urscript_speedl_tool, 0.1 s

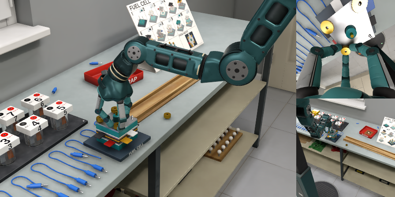R -89 644 1039, 3 100 0, 99 -3 -14, 23, tips 0 -20 152, 17 10 152, -17 10 152. Base. Camera 744, 0 48 88, 100 0 0

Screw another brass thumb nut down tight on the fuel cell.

speedl(in_tool([0.001, 0.001, -0.050, 0.00, 0.01, -0.31]), a=5)
rq_move(208)
set_thumb([0.000, -0.025, -0.001])
set_index([0.030, 0.013, 0.001])
set_middle([-0.025, 0.013, 0.001])
set_base([0.000, 0.000, 0.00])
